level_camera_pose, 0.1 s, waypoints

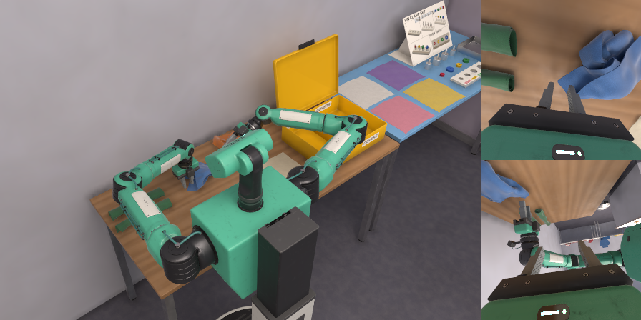R -56 1272 1456, -68 51 -53, 61 0 -79, 69. L -257 1475 1470, 0 100 2, 79 -1 61, 29. Base. Camera 1519, -1 67 74, 100 1 0
R486818614432551447561500421069 L436869617500600502579499561029 B500500500

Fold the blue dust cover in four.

L436873618
